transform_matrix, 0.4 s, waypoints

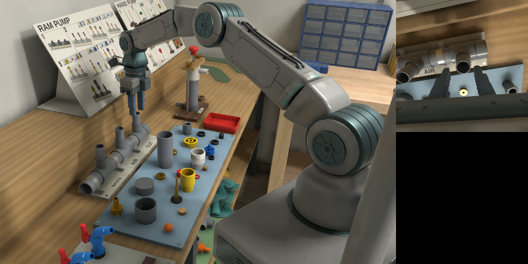R 750 38 921, 0 0 -100, 46 -89 0, 40. Base. Camera -204 589 1433, 67 -57 -48, -64 -77 4
matrix: 0.890 0.455 0.000 0.750 0.455 -0.890 0.004 0.038 0.001 -0.003 -1.000 0.921; gripper: 0.040
base: 0.000 0.000 0.000

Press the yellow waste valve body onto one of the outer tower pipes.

matrix: 0.806 0.591 0.001 0.663 0.591 -0.806 -0.001 0.045 0.000 0.002 -1.000 0.958; gripper: 0.053
base: 0.000 0.000 0.001
